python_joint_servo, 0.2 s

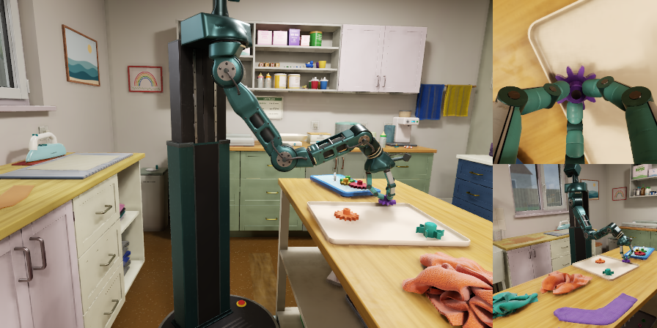R joints -45 28 87 22 -70 134, 454 405 55, 27 13 -95, -5 -99 -15, 14, tips 0 -15 151, 15 9 151, -11 7 149. Torso joints 665. Base. Camera 899 -633 351, -75 64 -19, 65 76 2
arm.servo_j([-0.784, 0.494, 1.512, 0.385, -1.217, 2.340])
arm.gripper.move(0.014)
arm.move_thumb(0.000, -0.015, 0.151)
arm.move_index(0.015, 0.009, 0.151)
arm.move_middle(-0.011, 0.007, 0.149)
torso.move(0.665)
base.move(0.000, 0.000, 0.000)

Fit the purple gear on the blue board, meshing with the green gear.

arm.servo_j([-0.793, 0.527, 1.587, 0.393, -1.335, 2.367])
arm.gripper.move(0.000)
arm.move_thumb(0.000, 0.004, 0.140)
arm.move_index(-0.011, -0.008, 0.132)
arm.move_middle(0.011, -0.004, 0.135)
